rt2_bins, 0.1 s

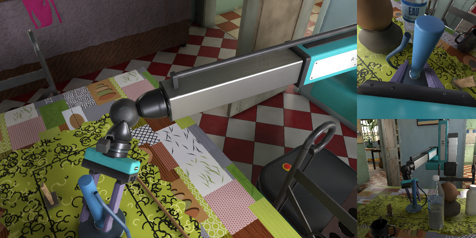R 106 995 77, -42 57 -70, 81 59 0, 54. Camera -281 989 731, 62 -37 -69, -52 -86 -1

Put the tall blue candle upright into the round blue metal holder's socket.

0 129 126 131 128 128 128 147
